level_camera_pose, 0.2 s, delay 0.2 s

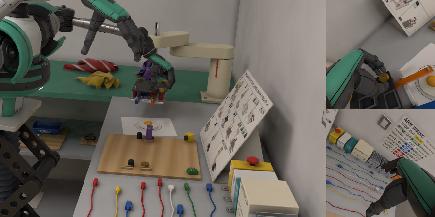R -94 257 1175, 0 100 0, 100 0 -7, 96, tips 15 -12 123, 21 106 124, 4 106 125, -13 107 122, -28 104 102. L 39 578 2066, 0 100 0, -100 0 6, 22, tips 15 -27 125, 24 -64 125, 6 -65 126, -10 -42 58, -22 -40 53. Base. Camera 713, 2 31 95, 100 -8 0
R476564544500600500600500493096t500500500i500500500m500500500r500500500l500500500 L510645767500600500400500506022t500500500i500500500m500500500r500500500l500500500 B500500500

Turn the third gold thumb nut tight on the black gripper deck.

L510645766500600500421500438032t500504500i500494500m500494500r500500504l500500502
